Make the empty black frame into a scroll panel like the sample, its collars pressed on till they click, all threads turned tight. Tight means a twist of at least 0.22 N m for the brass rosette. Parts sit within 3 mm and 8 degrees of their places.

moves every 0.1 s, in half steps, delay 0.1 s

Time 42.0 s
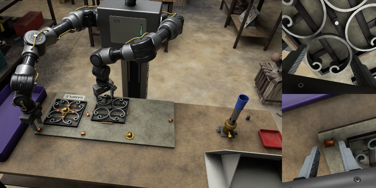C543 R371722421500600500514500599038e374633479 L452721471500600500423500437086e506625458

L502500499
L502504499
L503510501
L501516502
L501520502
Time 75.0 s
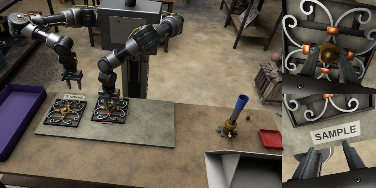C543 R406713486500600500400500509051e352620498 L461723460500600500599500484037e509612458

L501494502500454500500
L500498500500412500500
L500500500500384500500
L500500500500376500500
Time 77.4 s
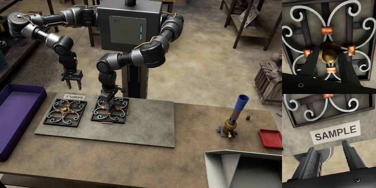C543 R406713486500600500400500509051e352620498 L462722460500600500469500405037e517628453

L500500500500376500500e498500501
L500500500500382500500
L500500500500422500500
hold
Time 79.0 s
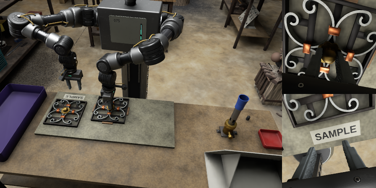C543 R406713486500600500400500509051e352619498 L462722459500600500479500402026e515625453

L499500503502618499500
L499500503502618499500
L499500503500618500500e484466513
L501500502500618500500
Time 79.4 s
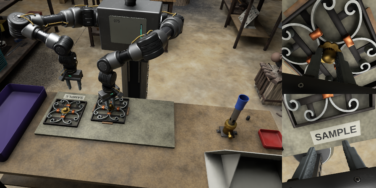C543 R406713486500600500400500509051e352620498 L461722459500600500416500446026e513619455

L501500502500618500500e492486506
L502500504500618500500e498498501
L502500504500618500500e500502500
L502500504500618500500e500502500
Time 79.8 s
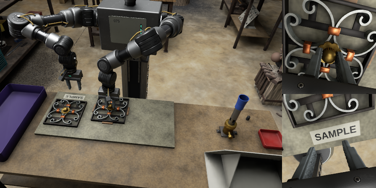C543 R406713486500600500400500509051e352620498 L461722459500600500402500522026e512615456

L502500504500616500500e500502500
L502500504499616498500e499506498
L504500503499618498500
L504500503500618500500e502504499
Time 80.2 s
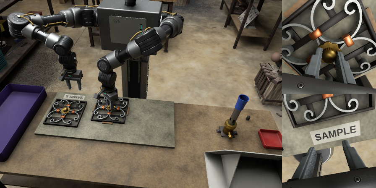C543 R406713486500600500400500509051e352620498 L461722459500600500439500579026e512616456

L504500503500618500500e500500500
L503500501500618500500e504504498
L503500501500620500500e496498502
L503500501500618500500e502502499
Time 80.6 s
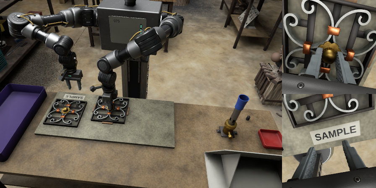C543 R406713486500600500400500509051e352619498 L461722460500600500523500597026e511615456

L503500501500618500500e502500499
L503500501500616500500e504502498
L503500501500616500500
L502500499498618501500
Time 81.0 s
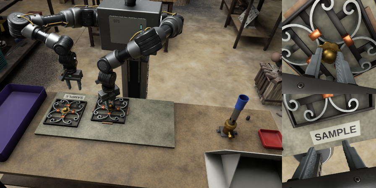C543 R406713486500600500400500509051e352620498 L461722460500600501585500552026e511616456

L502500499498620501500
L502500499498612501511
L502500499500574500500
L502500499500532500500
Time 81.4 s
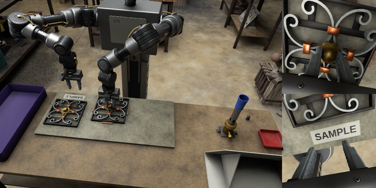C543 R406713486500600500400500509051e352620498 L461722460500600500599500486027e509611459

hold
hold
hold
L500500500500454500500
L500500500500408500500
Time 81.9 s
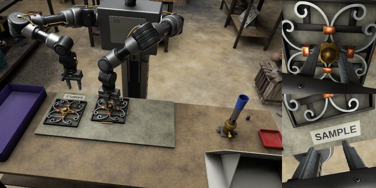C543 R406713486500600500400500509051e352620498 L462722460500600500596500472037e508610459

L500500500500380500500
L500500500500376500500
L500500500500376500500
L501500502500376500500
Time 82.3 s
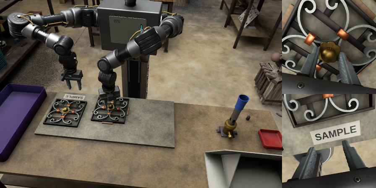C543 R406713486500600500400500509051e352620498 L462722459500600500591500541037e511616457

L501500502500376500500
L500500500500376500500
L500500500500376500500
L500500500500376500500
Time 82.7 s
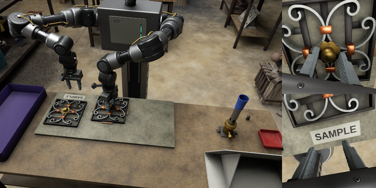C543 R406713486500600500400500509051e352620498 L462722460500600500531500595037e515622454

L500500500499376498500
L500500500499376498500e504520495
L500500500500376500500e500504500
L500500500500376500500
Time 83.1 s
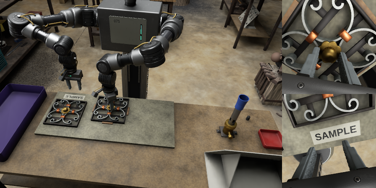C543 R406713486500600500400500509051e352620498 L461722460500600500450500587037e516628453

L501500502500376500500e502498499
L500500500500376500500
L500500500499378498500e495496503
L500500500499376498500e499502498
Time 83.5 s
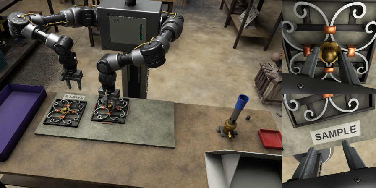C543 R406713486500600500400500509051e352619498 L461722460500600500402500521037e517628452

L500498500500376500500e498488501
L500498500500376500500
L503502501500376500500e500494500
L501500502500376500500
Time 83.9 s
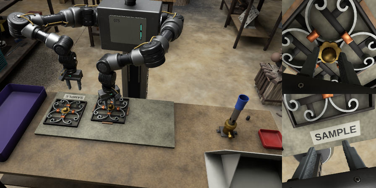C543 R406713486500600500400500509051e352620498 L461722460500600500418500442037e516628453

L500500500500376500500e500498500
L500500500500374500500e502506499
L500498500500374500500e500494500
L501500502500376500500e500500500
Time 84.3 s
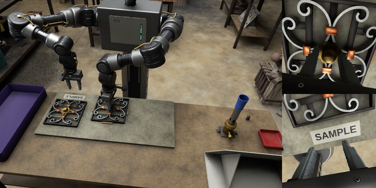C543 R406713486500600500400500509051e352620498 L461722459500600500488500401037e517628453

L500500500500376500500
L500500500500384500500e502510499
L500500500500422500500
hold
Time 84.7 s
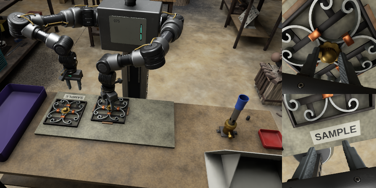C543 R406713486500600500400500509051e352620498 L461722460500600500564500424037e517630452

L501500502500492500500
L500498500500500500479
hold
hold
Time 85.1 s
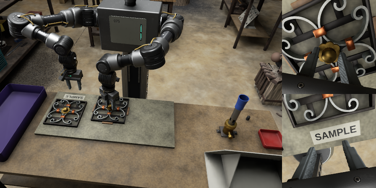C543 R406713486500600500400500509051e352620498 L461722460500600500576500435037e517630452

hold
L500500500500508500500
L500500500500546500500
L500500500500590500500e496476502
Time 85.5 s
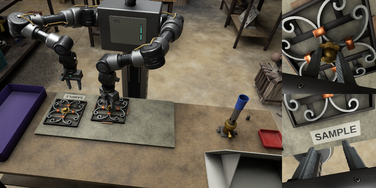C543 R406713486500600500400500509051e352620498 L461722460500600500574500433027e517630452

L501500502500616500500
L501500502500624500500
L501500502500624500500e488466508
L501500502500624500500
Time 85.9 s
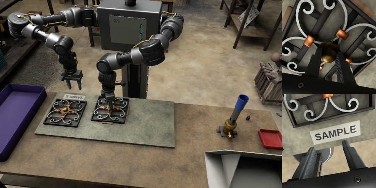C543 R406713486500600500400500509051e352620498 L461722459500600500516500401027e516625453

L501500502500624500500
L501500502500624500500e483472511
L501500502500626500500
L501502502500626500500e488482508
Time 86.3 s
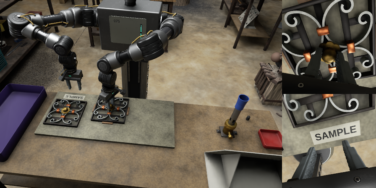C543 R406713486500600500400500509051e352620498 L461722459500600500438500422027e513619455

L501502502500624500500
L501500502500622500500e496502502
L501502502500624500500e498502501
L501502502500624500500e502504499
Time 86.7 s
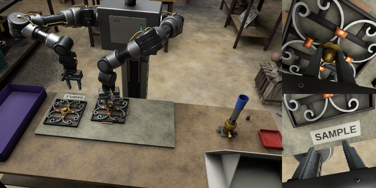C543 R406713486500600500400500509051e352620498 L461722459500600500400500494027e512616456

L501502502500626500500e496498502
L501502502500624500500e500500500
L501502502500622500500e501506497
L503502501500624500500e502502499
